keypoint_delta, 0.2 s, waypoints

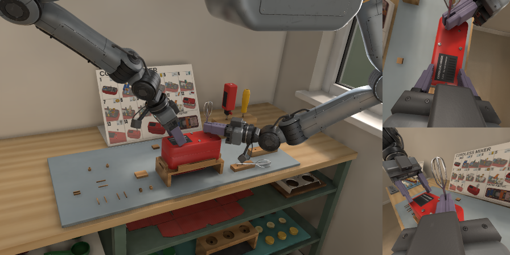R 90 471 974, -95 3 31, 31 0 95, 3. L -12 478 906, 44 87 23, 46 0 -89, 60. Base. Camera 642, 3 44 90, 100 -7 0

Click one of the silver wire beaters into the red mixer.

R501500500496500488504500512 L501502501501499499501499499 B500500500
